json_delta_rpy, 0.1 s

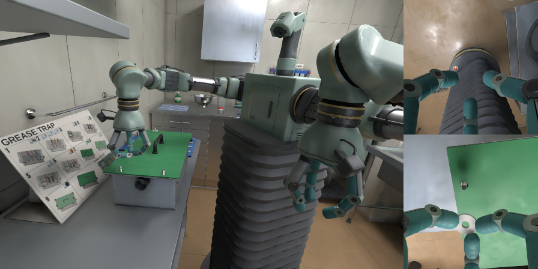R 572 -11 209, 0 0 -100, -87 -49 0, 18, tips 0 -23 133, 11 8 131, -12 8 131. L 288 411 274, 0 0 -100, 99 -17 0, 34, tips 0 25 147, 21 -13 146, -22 -13 147. Base. Camera 600 614 492, -37 -87 -32, -93 37 7

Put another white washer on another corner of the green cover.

{"right": {"position": {"x": 0.4, "y": 0.1, "z": -0.1}, "grip": 0.02}, "base": {"forward": 9.8, "left": 19.5, "turn_left": -2.1}}
